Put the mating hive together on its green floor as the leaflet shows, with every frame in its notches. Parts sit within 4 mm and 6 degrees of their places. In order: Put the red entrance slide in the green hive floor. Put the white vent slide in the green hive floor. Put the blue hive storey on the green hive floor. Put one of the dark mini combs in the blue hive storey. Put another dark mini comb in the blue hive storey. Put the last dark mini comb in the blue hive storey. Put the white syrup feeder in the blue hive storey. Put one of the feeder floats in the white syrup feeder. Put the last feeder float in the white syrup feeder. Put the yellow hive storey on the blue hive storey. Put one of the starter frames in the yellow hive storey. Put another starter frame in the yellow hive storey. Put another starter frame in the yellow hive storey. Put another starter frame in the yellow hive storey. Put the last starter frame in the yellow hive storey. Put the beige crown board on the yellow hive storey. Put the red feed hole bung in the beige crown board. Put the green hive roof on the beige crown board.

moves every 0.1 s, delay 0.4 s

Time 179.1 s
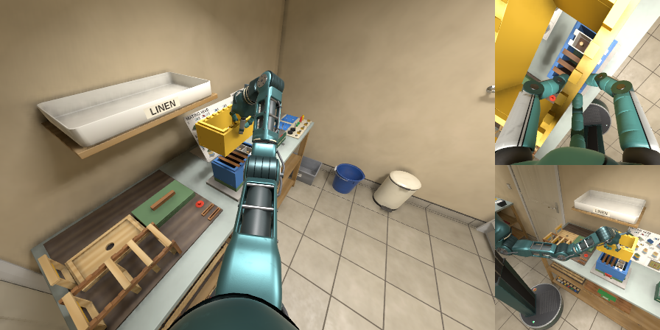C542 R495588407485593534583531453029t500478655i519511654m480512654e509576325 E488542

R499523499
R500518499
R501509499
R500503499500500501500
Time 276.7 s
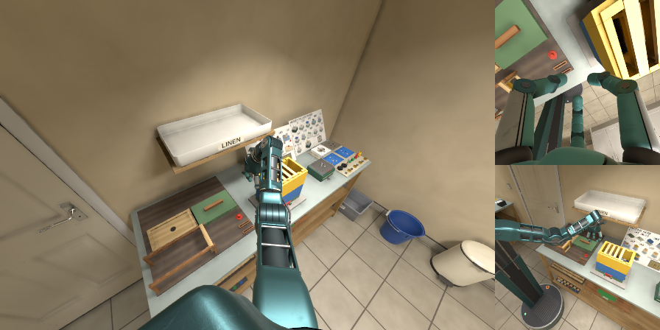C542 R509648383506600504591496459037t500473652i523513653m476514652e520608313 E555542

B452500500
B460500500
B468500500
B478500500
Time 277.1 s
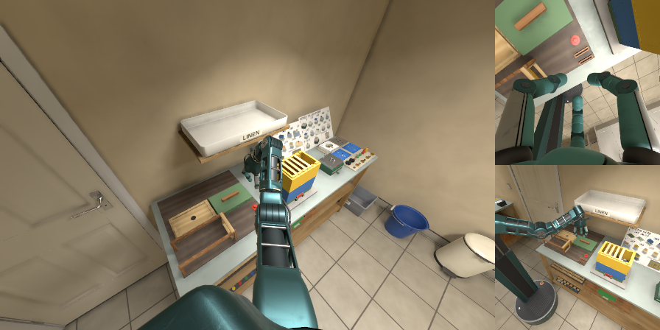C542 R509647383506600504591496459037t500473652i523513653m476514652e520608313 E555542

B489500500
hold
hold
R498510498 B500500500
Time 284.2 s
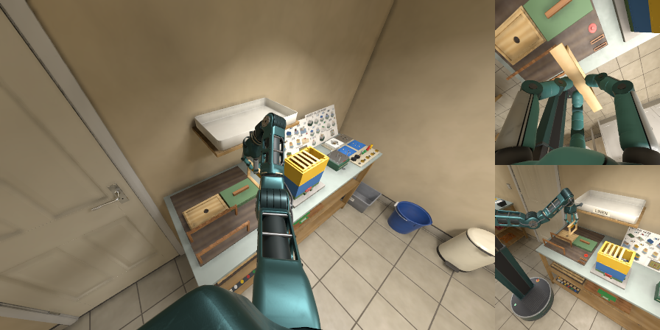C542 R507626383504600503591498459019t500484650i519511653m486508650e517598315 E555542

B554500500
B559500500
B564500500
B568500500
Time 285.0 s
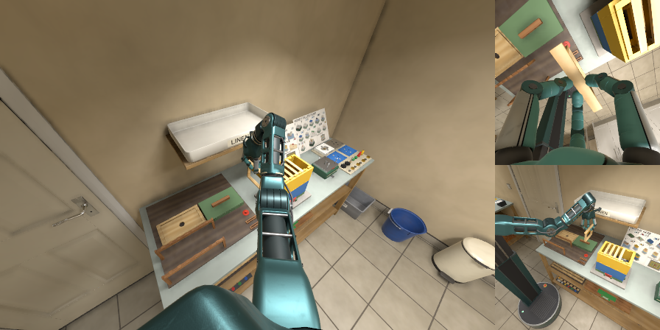C542 R508626383504600503591498459019t500484650i519511653m486508650e517598316 E555542

B568500501
B564500501
B559500500
B554500500
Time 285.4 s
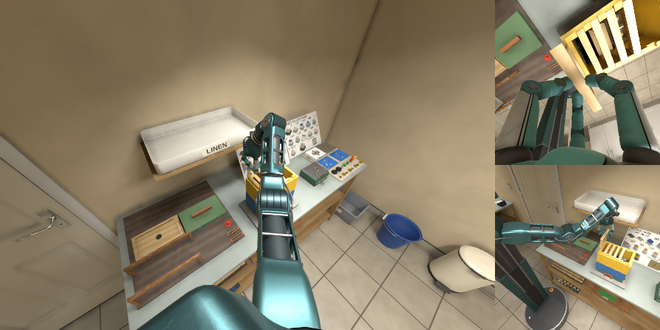C542 R507626383504600503591498459019t500484650i519511653m486508650e513598313 E555542

B547500500
B539500500
B531500500
B522500500
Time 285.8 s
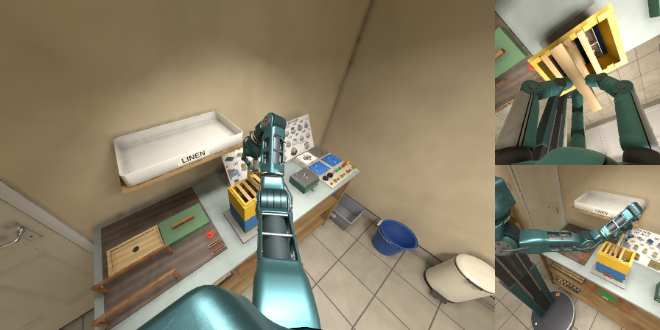C542 R507626383504600503591498459019t500484650i519511653m486508650e514598313 E555542

B513500500
hold
hold
hold
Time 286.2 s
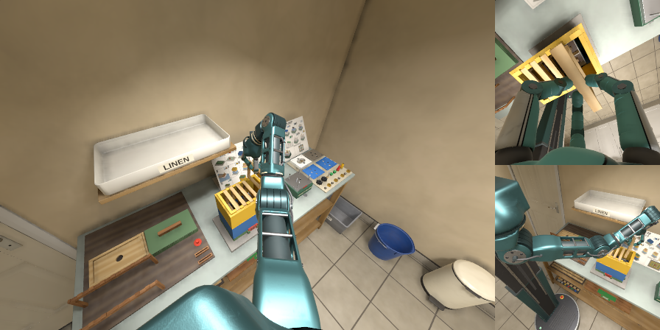C542 R507626383503600503591498459019t500484650i519511653m486508650e515598314 E555542

hold
hold
hold
R500503498500500498500
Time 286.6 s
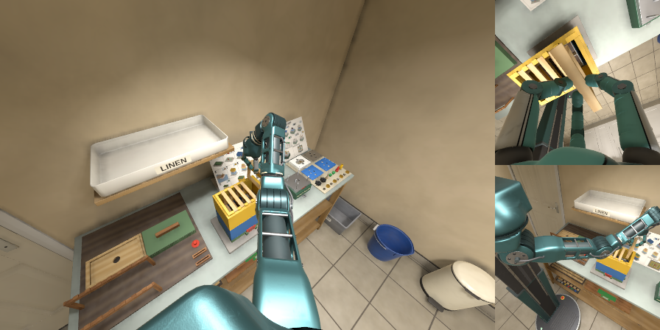C542 R507626383504600503591498459019t500484650i519511653m486508650e517598315 E555542

R497505495501500495500
R496508495
R498509497501500497500
R501506499
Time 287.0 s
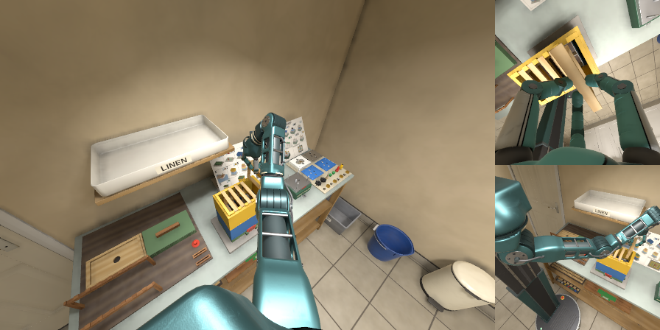C542 R507626383504600503591498459019t500484650i519511653m486508650e517598315 E555542

hold
hold
R500500500
hold
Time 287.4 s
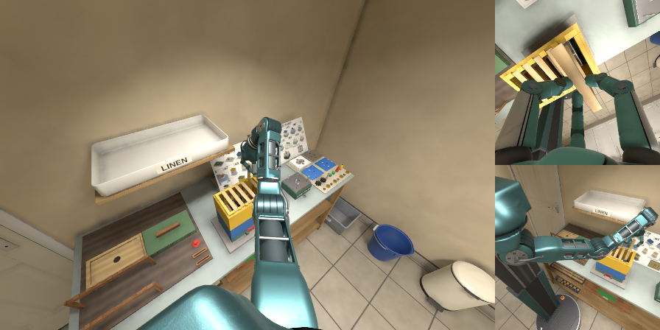C542 R507630382510599504591493459019t500484650i519511653m486508650e515602314 E555542

hold
R499499499
R499499499
R499500500
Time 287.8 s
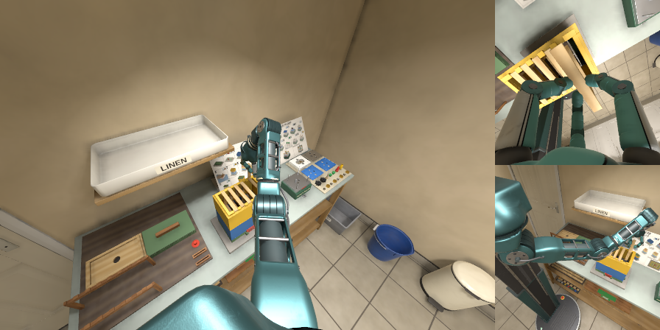C542 R507630382510599504591493459019t500484650i519511653m486508650e515602313 E555542

hold
hold
hold
R500502499501500501500
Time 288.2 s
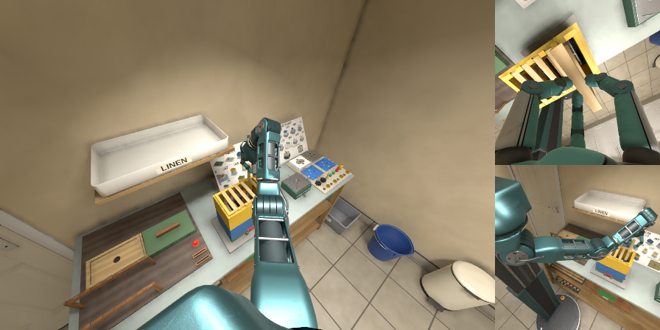C542 R507630381510599504591493459019t500484650i519511653m486508650e515602314 E555542

R500506499502500502500
R501513499
R501519499501500501500
R500525500
R500530500
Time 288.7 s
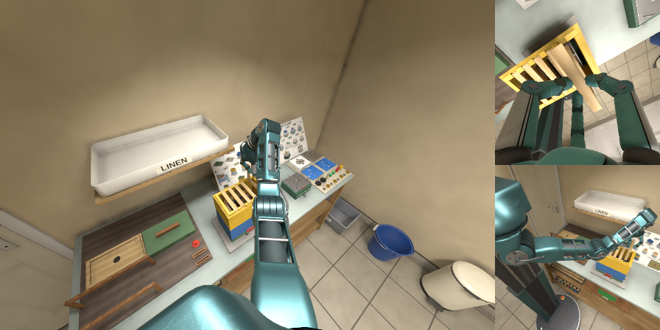C542 R506630381509599505591494459019t500484650i519511653m486508650e515603313 E555542

R500532500
R500531499
R500525499
R500519500
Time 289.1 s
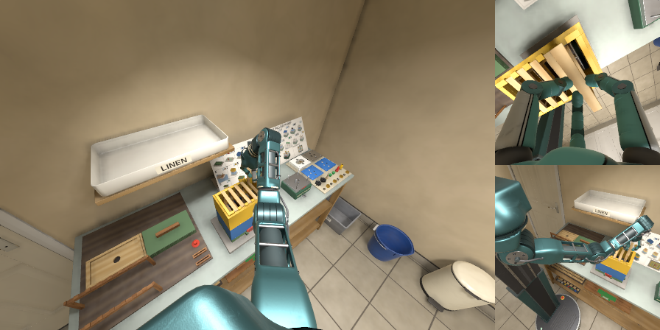C542 R506639381507600506591496458019t500484650i519511653m486508650e515608311 E555542

R500511500
hold
hold
hold
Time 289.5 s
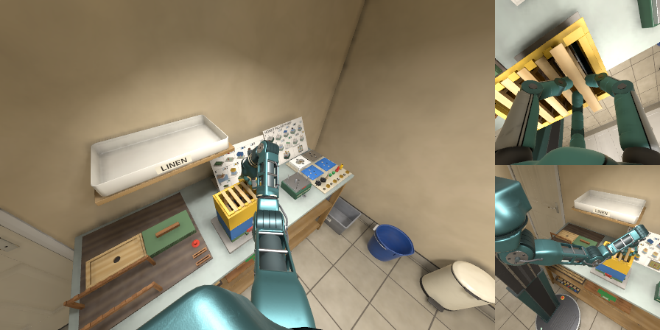C542 R506651381507600506591496458019t500484650i519511653m486508650e515613308 E555542

hold
hold
R501499500
hold
R501499500
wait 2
R500501500
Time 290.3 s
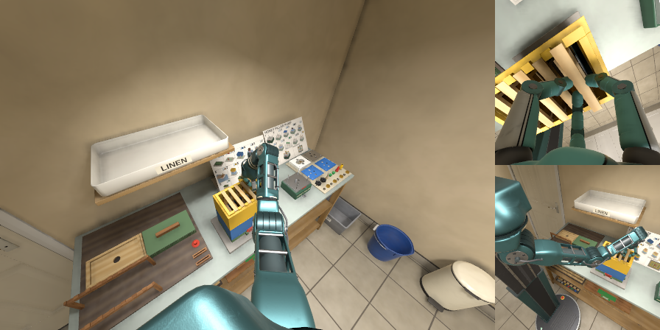C542 R506653381507600506591496459019t500484650i519511653m486508650e515614307 E555542

R500502500
R500504500
R500506500
R500507500
R499507500
hold
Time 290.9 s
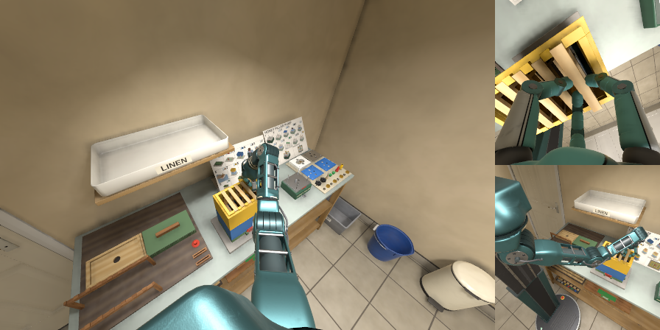C542 R507653381507600506591496459019t500484650i519511653m486508650e515614307 E555542

R500502501
hold
R500500500
hold
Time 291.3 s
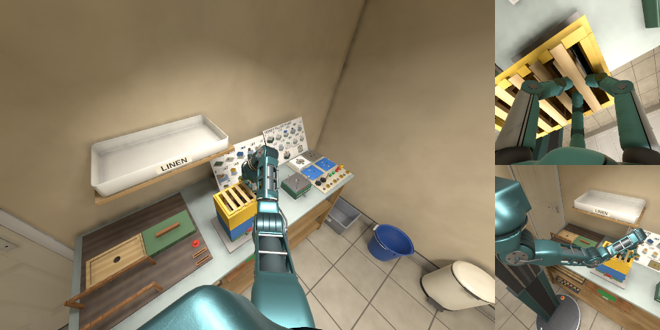C542 R506656382507600506591496459019t500484650i519511653m487508650e515615307 E555542

Rt500501500i491495496m503498499
Rt500496501i497498498m497502501
Rt500493502i501501500m493504502
Rt500493502m493504502
Rt500494501i501501500m492504502
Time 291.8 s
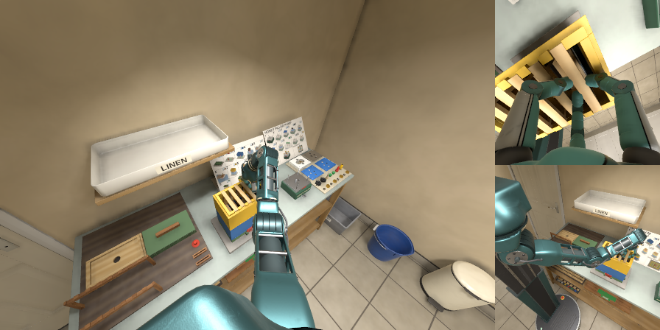C542 R506656382507600506591496459019t500484650i519511653m487508650e515615307 E555542

Rt500498501m492505503
Rt500499500i502501500m492505503
Rm492505503
Rm491505503
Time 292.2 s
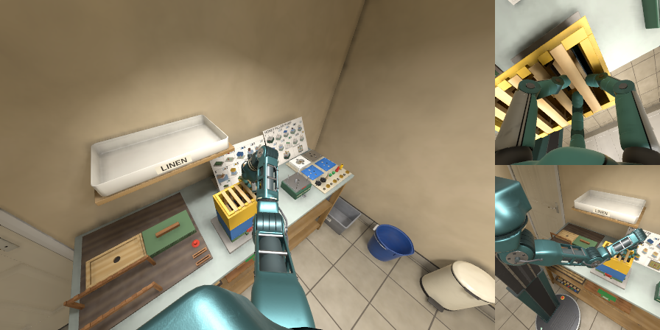C542 R506656382507600507591496459025t500478652i520511652m484509651e515615307 E555542

Rt500501500
R500500498i502501501m491505503
R500494498m491505503
R498487498500501500500i502501501m491505503
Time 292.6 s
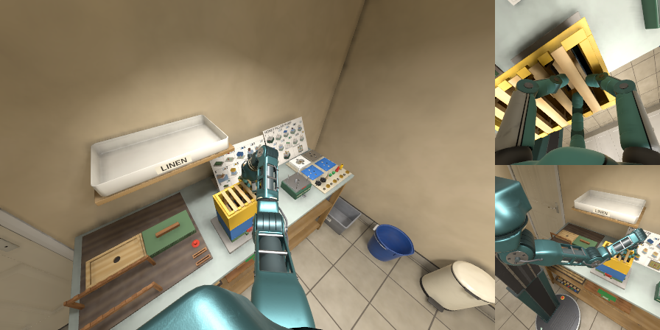C542 R506656382507600507591496459028t500476652i520511652m482510651e515614307 E555542

R494484498500502500500
R489485497500504500500i499500500m499501500
R478489494500506500500m500500499
R470493492500508501500m502499499
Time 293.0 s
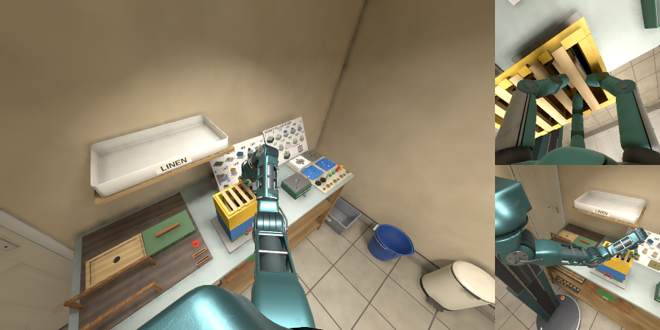C542 R506654381507600506591496458033t500477652i521512653m477514654e515614307 E555542

R468494493500508501500m504498499
R468496493500508501500m504498499
R468497493499508501500
R469498494499507501500m502499499
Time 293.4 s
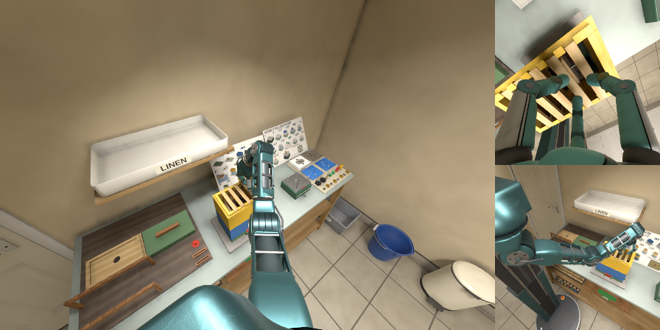C542 R500649380508600506588496452035t500477652i521512653m475515654e512615307 E555542

R472499494499506501500
R477499495500505501500
R487499497
R496500499
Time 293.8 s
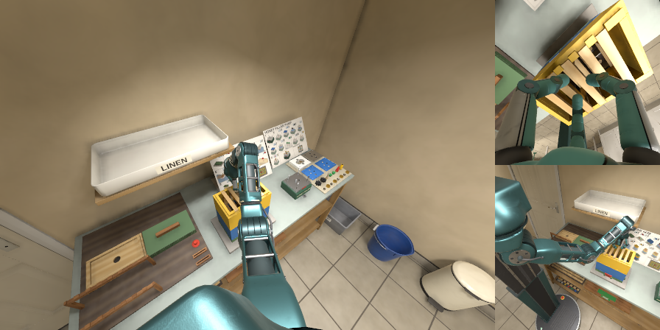C542 R486647377507600504582497442032t500477652i521512653m478513653e504617305 E555542

hold
hold
hold
hold
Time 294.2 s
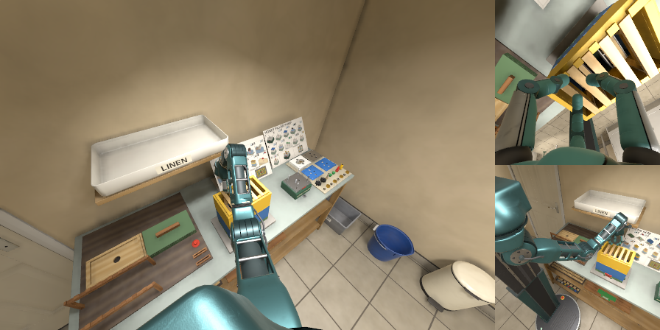C542 R479647375506600504578498438031t500477652i521512653m479512652e499618304 E555542

hold
hold
hold
hold
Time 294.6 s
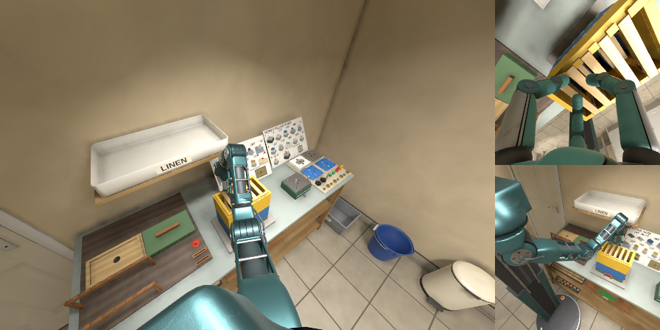C542 R479647375506600504578498438031t500477652i521512653m479512652e499618303 E555542

hold
hold
hold
hold
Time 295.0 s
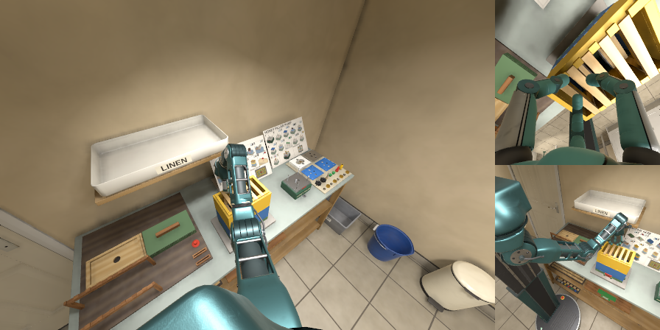C542 R479647375506600504578498438031t500477652i521512653m479512652e499618304 E555542

hold
B498500500
B492500500
B483500500
